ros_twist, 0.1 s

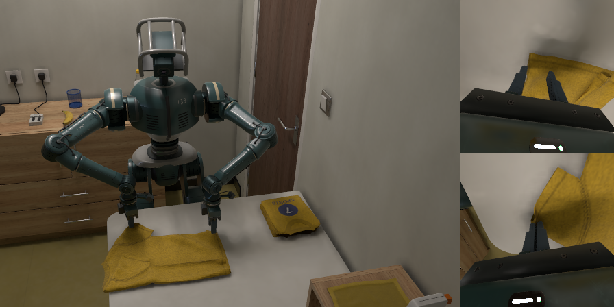R 322 -193 810, -7 0 -100, 99 16 -7, 2. L 437 128 833, 0 1 -100, 100 0 0, 39. Base. Camera 1891 -203 2077, -83 22 -51, 24 97 3

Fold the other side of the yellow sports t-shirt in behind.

right_twist: {linear: {x: 0.007, y: -0.021, z: 0.066}, angular: {x: -0.04, y: 0.23, z: 0.02}}
right_gripper: {position: 0.000}
left_twist: {linear: {x: 0.000, y: 0.000, z: 0.000}, angular: {x: 0.00, y: 0.00, z: 0.00}}
left_gripper: {position: 0.039}
cmd_vel: {linear: {x: 0.000, y: 0.000}, angular: {z: 0.00}}
